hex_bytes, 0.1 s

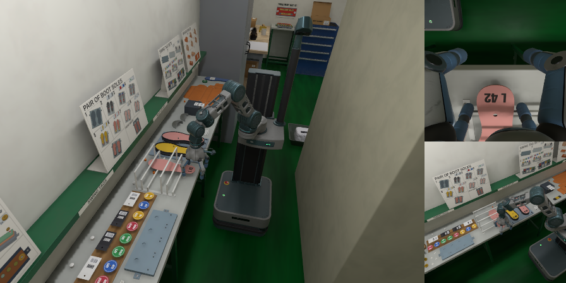R -45 965 1132, 0 100 -1, -83 0 -56, 121, tips 0 -71 158, 70 0 158, 0 70 158, -71 0 157. Base. Camera 1855, 3 56 83, 100 -5 0

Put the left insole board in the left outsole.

8008008008008008005EA8008488007B28008008007B780084E800800800800800
